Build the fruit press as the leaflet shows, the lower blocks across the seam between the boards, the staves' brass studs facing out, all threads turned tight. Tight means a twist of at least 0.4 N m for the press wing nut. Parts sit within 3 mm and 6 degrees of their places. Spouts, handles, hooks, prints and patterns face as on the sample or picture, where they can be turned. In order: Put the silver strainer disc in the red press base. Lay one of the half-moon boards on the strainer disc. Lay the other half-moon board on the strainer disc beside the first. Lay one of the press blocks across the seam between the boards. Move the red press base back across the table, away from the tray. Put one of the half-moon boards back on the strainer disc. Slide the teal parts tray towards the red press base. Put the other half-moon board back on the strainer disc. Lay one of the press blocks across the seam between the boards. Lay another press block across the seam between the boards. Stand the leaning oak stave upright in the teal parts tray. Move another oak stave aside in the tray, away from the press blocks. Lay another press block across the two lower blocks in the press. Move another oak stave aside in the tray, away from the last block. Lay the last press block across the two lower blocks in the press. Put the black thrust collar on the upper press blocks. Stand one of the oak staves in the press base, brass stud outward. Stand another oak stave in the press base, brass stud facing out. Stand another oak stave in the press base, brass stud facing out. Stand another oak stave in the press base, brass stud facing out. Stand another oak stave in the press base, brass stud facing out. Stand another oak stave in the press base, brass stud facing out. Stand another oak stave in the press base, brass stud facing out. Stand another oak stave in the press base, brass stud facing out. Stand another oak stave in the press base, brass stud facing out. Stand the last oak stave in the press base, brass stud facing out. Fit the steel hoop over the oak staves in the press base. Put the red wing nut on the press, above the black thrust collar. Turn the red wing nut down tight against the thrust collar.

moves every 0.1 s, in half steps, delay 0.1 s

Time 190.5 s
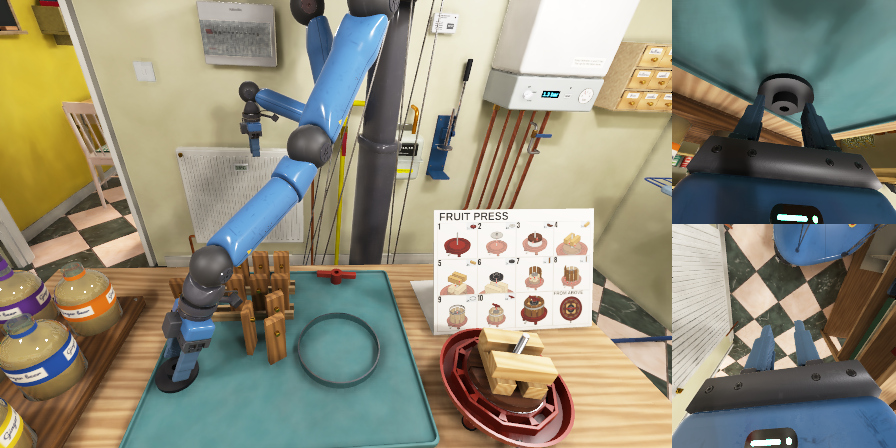C533 R424614553500600500542500409030e500575567 L428650343464589472562500421052e489559418

hold
hold
L500498500500500500460
L500500500500500500460
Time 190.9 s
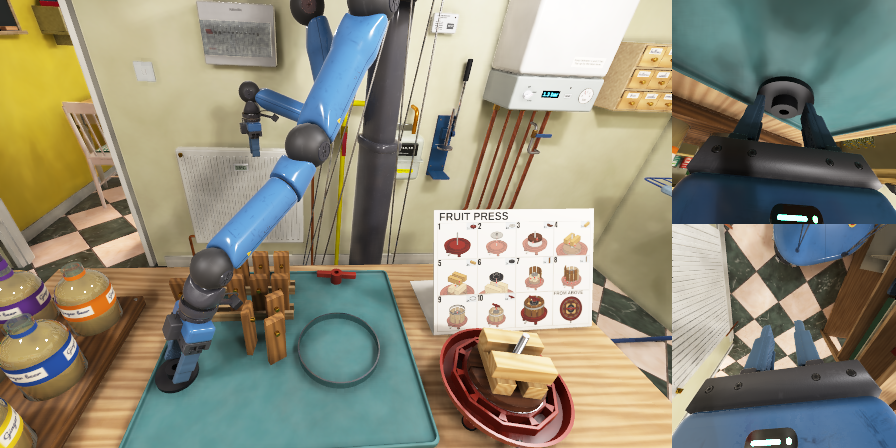C533 R424614553500600500542500409030e500575567 L428650343464589472562500421052e488558417

L500500500500500500460
hold
L501500501500500500460
L500500500500500500464
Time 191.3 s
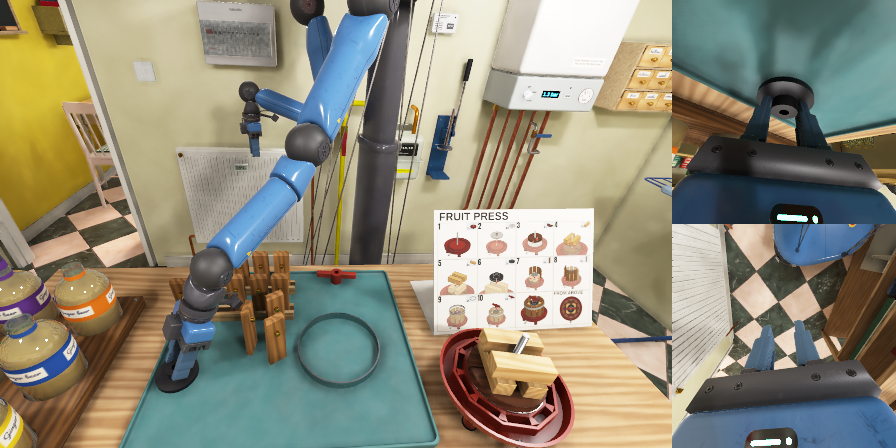C533 R424614553500600500542500409030e500575567 L428651343464589472562500421033e488558417

hold
hold
hold
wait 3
L500482500
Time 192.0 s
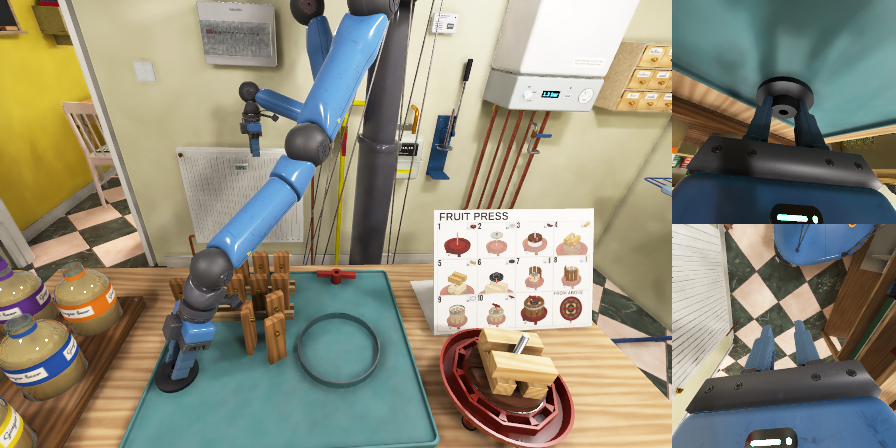C533 R424614553500600500542500409030e500575567 L428651343464589472562500421033e488558417

L504462499500496500500
L516438493499492501500
L537424491499488501500
L566424484499482501500
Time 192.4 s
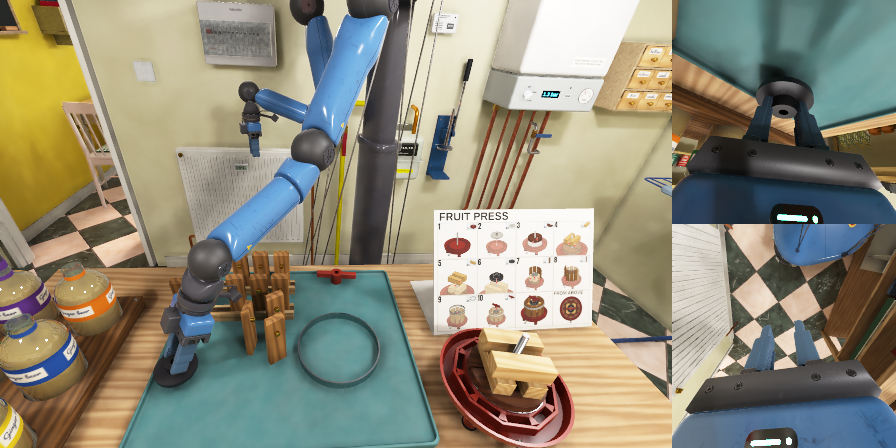C533 R423614553500600500542500409030e500575567 L429644343465589471564500423033e492563422

L593434477500476500500
L609448476500472500500
L616460477500470500500
L622466480500468500500
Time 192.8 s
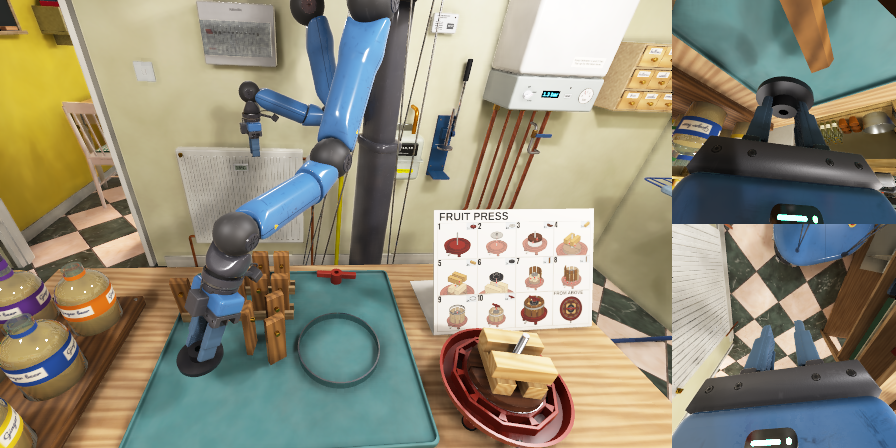C533 R424614553500600500542500409030e500575567 L448629339471589466576500435033e502570429

L624468483500466500500
L624466485499466499500
L623464487499466499500
L623462487499464501500
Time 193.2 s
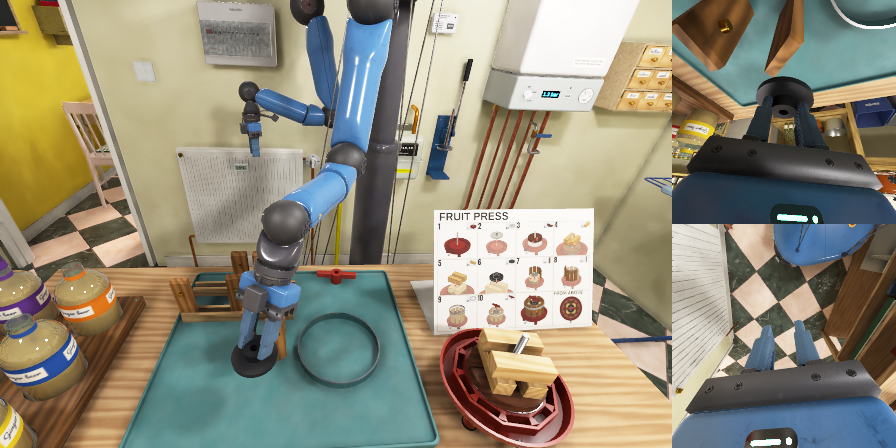C533 R424614553500600500542500409030e500575567 L475622335480589460589500455033e511573435

L623458487499462501500
L622458488499464499500
L620458487499466499500
L622460491500466500500
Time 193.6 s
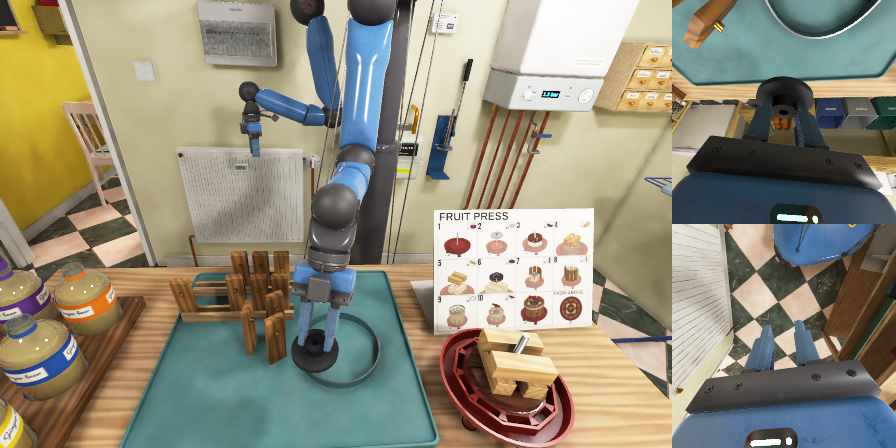C533 R424614553500600500542500409030e500575567 L501614333491589455598500481033e517575438

L624462494500466500500
L626466498500470500500
L626470501499472499500
L626476504499472499500
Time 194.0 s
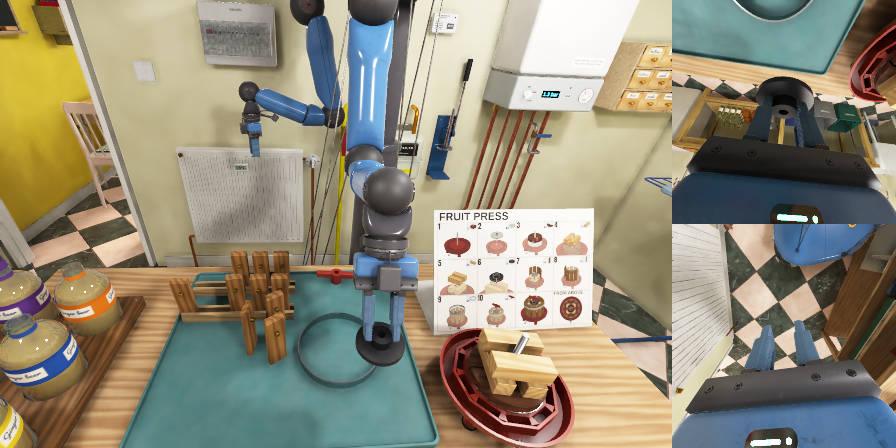C533 R424614553500600500542500409030e500575567 L528606332502589455600501505033e522574436

L624482508500476500500
L624488511500484500500
L626490512499490499500
L622494517
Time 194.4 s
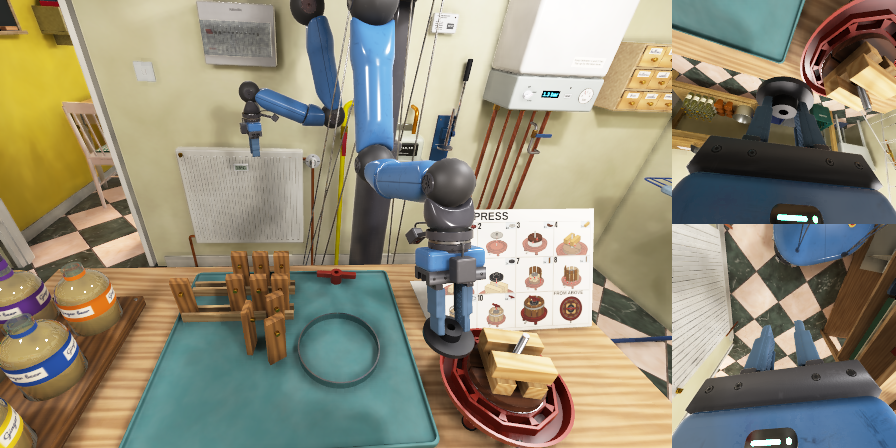C533 R424614553500600500542500409030e500575567 L555603334509589456598501522033e529573434

L615498518
L598502515
L576502511
L551502508
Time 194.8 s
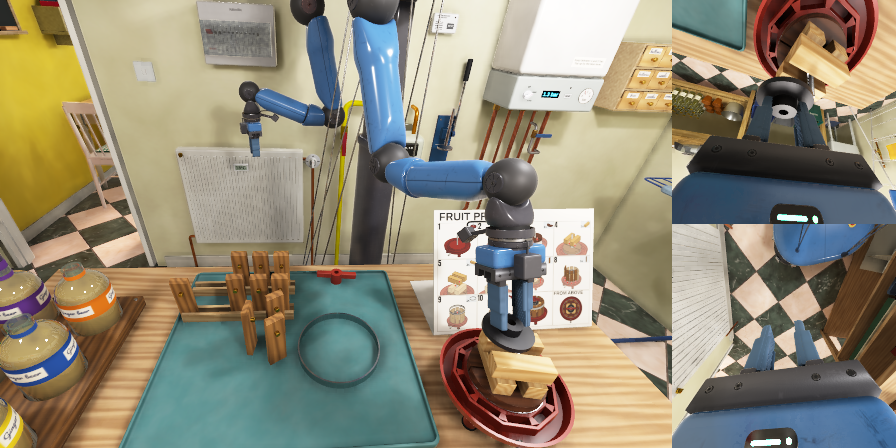C533 R424614553500600500542500409030e500575567 L580603338510589456597501524033e538571432

L528504506
L511502503
L503498503
hold
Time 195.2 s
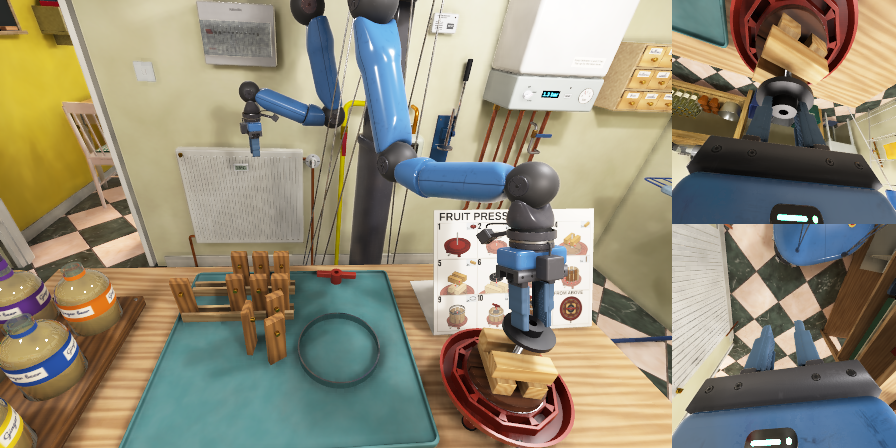C533 R424614553500600500542500409030e500575567 L588605339511589456597500524033e541570431

L500498503
hold
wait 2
L500498500
L500504500
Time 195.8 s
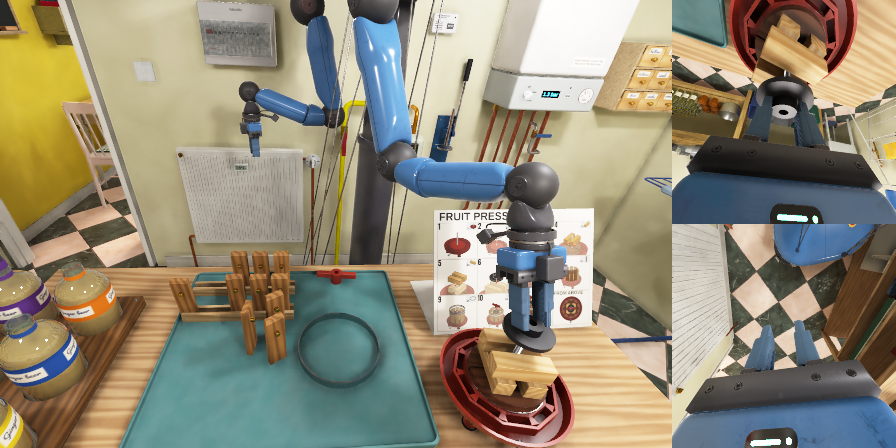C533 R424614553500600500542500409030e500575567 L588605339511589456597500524033e541570431

L500506500500500500500
L500508503
L501508501
L499508501
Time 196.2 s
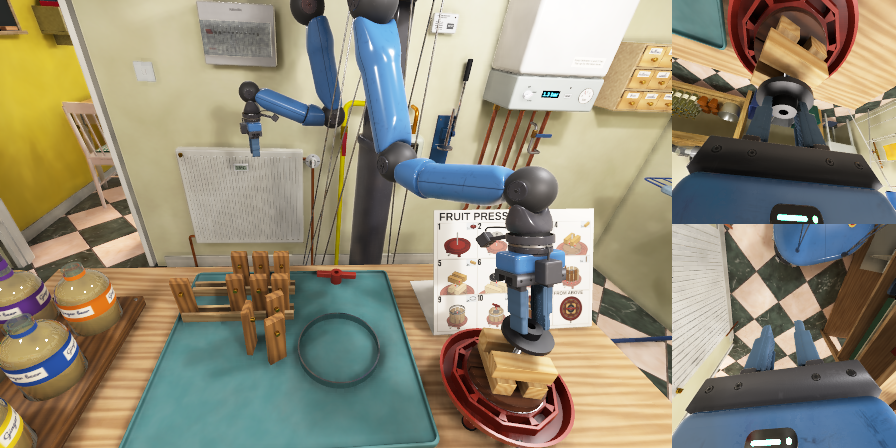C533 R424614553500600500542500409030e500575567 L588607339511589456597500524033e541570432

L499504501
hold
hold
L501508501
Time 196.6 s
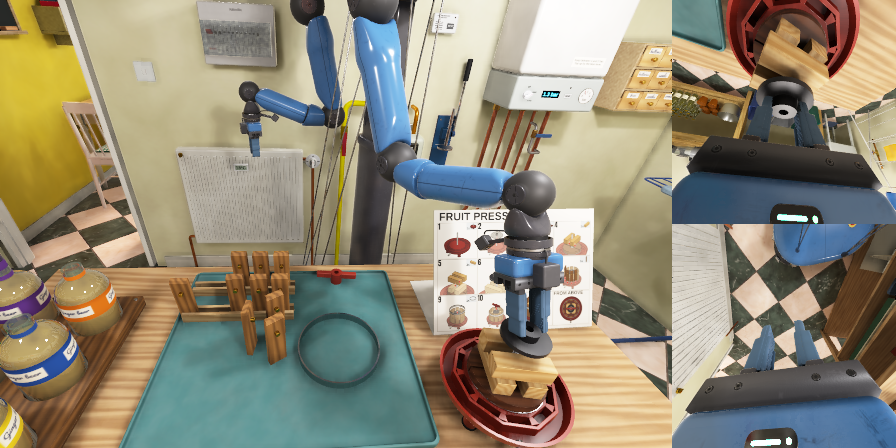C533 R424614553500600500542500409030e500575567 L588608339511589456597500524033e541570432

L500520500
L499526501
L499524501
L500518503
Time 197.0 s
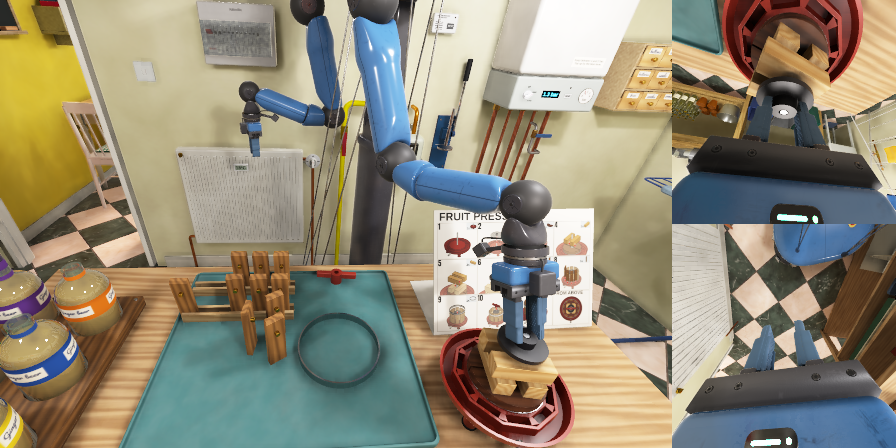C533 R424614553500600500542500409030e500575567 L588613339511589456597500524033e540570432

L501512501500500500516
hold
L499500501
hold
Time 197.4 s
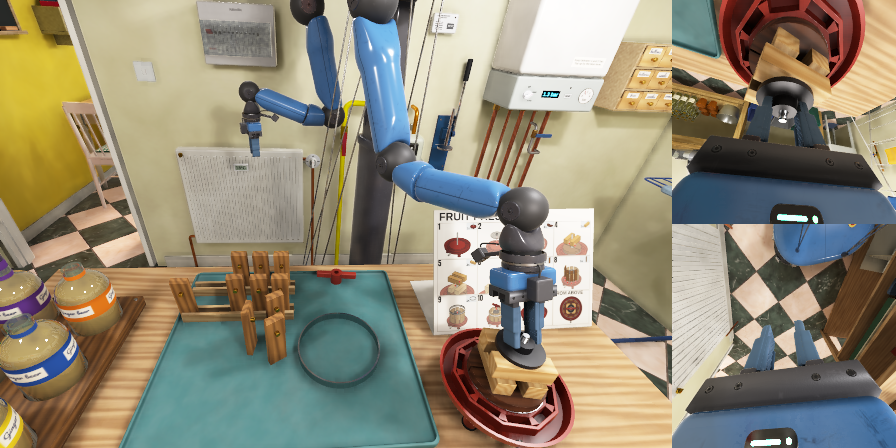C533 R424614553500600500542500409030e500575567 L589616339511589456597500524033e540570432

hold
hold
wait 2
L500486500
L499470501
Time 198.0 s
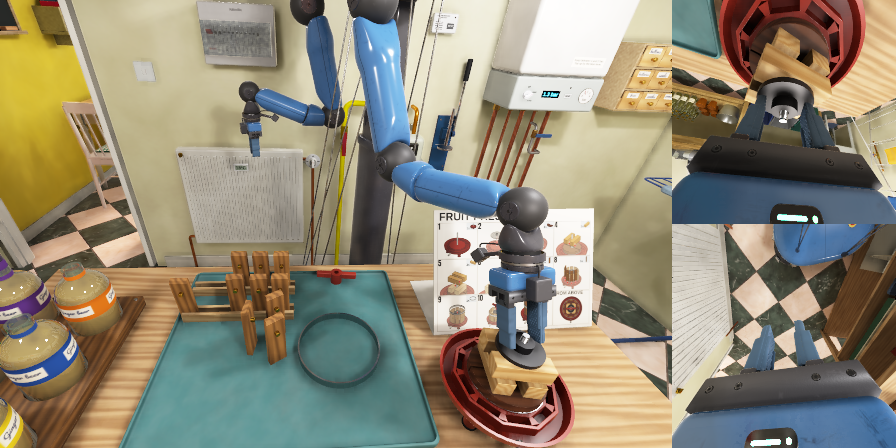C533 R424614553500600500542500409030e500575567 L588616339511589456597500524049e540571433

L492468503
L479474507
L458476514
L435478520500500500475
